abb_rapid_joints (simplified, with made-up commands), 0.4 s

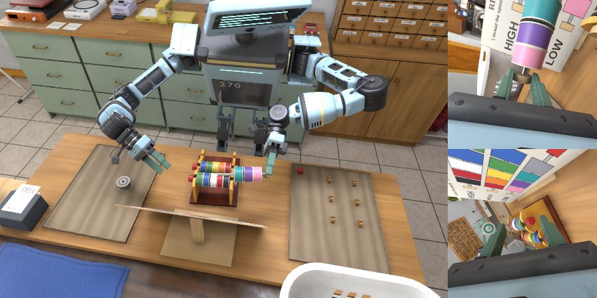R joints 83 45 -36 89 -81 76 52, 598 -213 180, 23 75 -62, -26 -56 -78, 62. L joints 132 41 -112 127 -160 72 19, 585 142 205, 92 -10 -39, -40 -10 -91, 30. Torso joints 389. Base. Camera 1198 96 955, -68 -11 -73, -16 99 0
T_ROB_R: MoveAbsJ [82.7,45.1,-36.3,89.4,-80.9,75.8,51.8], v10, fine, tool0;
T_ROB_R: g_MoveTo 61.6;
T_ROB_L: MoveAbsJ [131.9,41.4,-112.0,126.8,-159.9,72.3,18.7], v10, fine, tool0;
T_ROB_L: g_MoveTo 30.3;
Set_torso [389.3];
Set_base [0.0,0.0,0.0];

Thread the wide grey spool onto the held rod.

T_ROB_R: MoveAbsJ [84.0,53.8,-39.8,93.2,-91.1,81.1,31.2], v300, fine, tool0;
T_ROB_L: MoveAbsJ [133.5,45.5,-113.5,128.9,-160.4,70.4,18.0], v60, fine, tool0;
T_ROB_L: g_MoveTo 0.1;
Set_torso [387.6];
Set_base [0.0,-0.1,0.0];
